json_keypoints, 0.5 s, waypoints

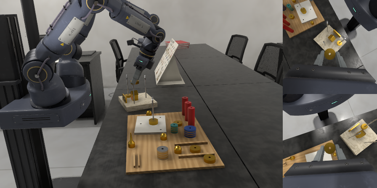R 416 -40 191, -43 10 -90, 24 97 0, 37. L 458 242 224, -23 -37 -90, -86 52 1, 37. Base. Camera 481 -1149 483, -4 95 -31, 100 2 -6
{"right": {"points": [467.1, -52.4, 298.2, 408.9, -67.6, 190.6, 422.4, -12.6, 190.4]}, "left": {"points": [485.8, 286.5, 332.3, 433.7, 256.5, 224.6, 482.5, 227.1, 224.2]}, "base": [0.0, 0.0, 0.000]}

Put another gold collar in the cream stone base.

{"right": {"points": [447.8, 23.2, 325.8, 391.3, 37.1, 217.8, 423.3, 75.8, 217.8]}, "left": {"points": [485.7, 286.5, 332.3, 436.5, 254.9, 224.6, 479.6, 228.9, 224.3]}, "base": [0.0, -0.1, 0.000]}
